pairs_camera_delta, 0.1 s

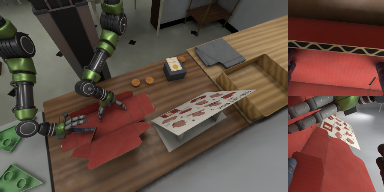R -274 143 631, 98 -14 12, 2 -54 -84, 126, tips 0 -75 145, 12 74 146, -12 74 147. L -183 101 753, 7 71 70, 91 -34 25, 126, tips 0 75 145, 12 -75 147, -12 -74 147. Base. Camera 736, 3 -47 -88

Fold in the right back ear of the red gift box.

R: position x=-35 y=+2 z=-10 rotation rx=-2.7 ry=+0.1 rz=-0.5 thumb thumb_x=+0 thumb_y=+0 thumb_z=+0 index index_x=+0 index_y=-1 index_z=+0 middle middle_x=+0 middle_y=-1 middle_z=+0 | L: position x=+4 y=+2 z=+16 rotation rx=+0.8 ry=+0.2 rz=-0.3 grip=-8 thumb thumb_x=+0 thumb_y=-11 thumb_z=+4 index index_x=+0 index_y=+36 index_z=+8 | base forward=+0 left=+0 turn_left=+0.0
